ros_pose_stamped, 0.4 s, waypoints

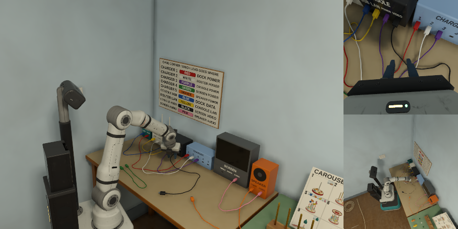R 536 183 84, 32 32 -89, 71 -70 0, 32. Base. Camera -265 -1194 970, 46 81 -36, 87 -49 3
pose: {position: {x: 0.5357, y: 0.1830, z: 0.0841}, orientation: {x: -0.899, y: -0.374, z: -0.212, w: 0.087}}
gripper: {position: 0.0317}
base: {forward: 0.0000, left: 0.0000, turn_left: 0.000}

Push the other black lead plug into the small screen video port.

pose: {position: {x: 0.4785, y: 0.1004, z: 0.0841}, orientation: {x: -0.799, y: -0.558, z: -0.185, w: 0.125}}
base: {forward: 0.0003, left: 0.0000, turn_left: 0.000}
